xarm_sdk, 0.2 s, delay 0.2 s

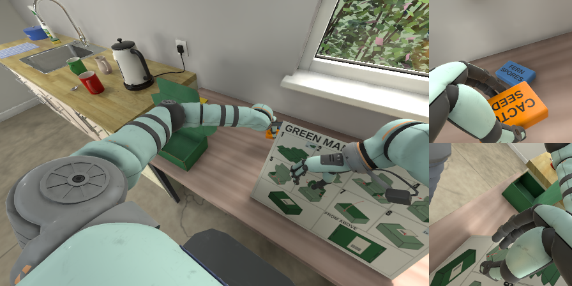R 377 -40 1013, -11 -2 -99, -13 99 -1, 28, tips 12 19 104, 18 60 105, 3 60 105. L 629 102 899, 13 -42 -90, -95 -32 0, 48, tips 12 -9 104, 18 -69 105, 3 -70 105. Base. Head 34 46. Camera 104 45 1409, 51 38 -77, 55 -83 -5
right.set_servo_cartesian([377.2, -39.7, 1013.3, -179.7, -6.1, -172.6])
right.set_gripper_position(297)
right.move_thumb(12.1, 19.0, 104.4)
right.move_index(17.6, 59.6, 105.5)
right.move_middle(3.0, 59.9, 105.5)
left.set_servo_cartesian([628.8, 101.7, 899.0, 179.7, -25.9, -71.5])
left.set_gripper_position(507)
left.move_thumb(12.0, -8.8, 104.4)
left.move_index(17.7, -69.3, 105.3)
left.move_middle(3.3, -69.7, 105.0)
base.move(0.0, 0.0, 0.0)
head.move(33.6, 46.2)

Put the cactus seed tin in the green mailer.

right.set_servo_cartesian([377.1, -39.8, 1013.3, -179.6, -6.1, -172.6])
right.set_gripper_position(304)
right.move_thumb(12.3, 18.1, 104.4)
right.move_index(17.6, 59.7, 105.5)
left.set_servo_cartesian([629.6, 118.2, 952.4, 181.4, -28.3, -80.2])
left.set_gripper_position(352)
left.move_thumb(12.1, -19.8, 103.4)
left.move_index(17.5, -62.7, 104.5)
left.move_middle(3.4, -65.0, 104.3)
base.move(-0.1, 0.2, 0.0)
head.move(33.5, 46.2)
